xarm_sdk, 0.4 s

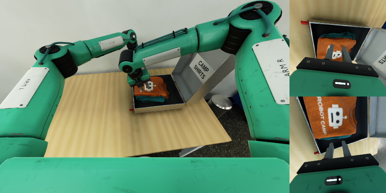R 537 0 178, 20 -33 -92, 8 -93 35, 28. L 741 22 177, -7 -35 -93, 9 -93 35, 28. Base. Head 0 50. Camera 134 1 583, 64 0 -77, 0 -100 0
right.set_servo_cartesian([536.7, 0.1, 178.1, 159.0, -9.3, 8.4])
right.set_gripper_position(220)
left.set_servo_cartesian([740.8, 22.1, 176.6, 159.6, 5.6, 3.3])
left.set_gripper_position(218)
base.move(0.0, 0.0, 0.0)
head.move(0.1, 50.1)

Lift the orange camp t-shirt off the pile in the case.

right.set_servo_cartesian([553.6, 59.4, 169.5, 145.0, -6.8, 7.4])
right.set_gripper_position(255)
left.set_servo_cartesian([719.7, 72.2, 167.2, 145.6, 3.6, 0.7])
left.set_gripper_position(264)
